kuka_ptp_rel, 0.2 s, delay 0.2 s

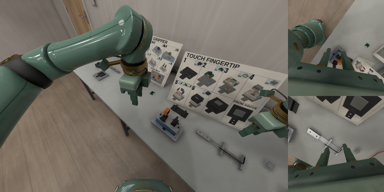R joints 117 99 -108 135 -128 110 -7, 318 -406 130, 1 1 -100, 13 -99 -1, 43. L joints 99 16 -72 108 144 -135 34, 411 25 227, 1 -1 -100, 95 -32 1, 35. Torso joints 270. Base. Head 0 48. Camera 173 0 503, 67 0 -75, 0 -100 0

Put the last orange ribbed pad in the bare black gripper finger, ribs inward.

R: PTP_REL {A1 -0.07, A2 4.03, A3 0.11, A4 -4.47, A5 -1.41, A6 0.18, A7 12.88}
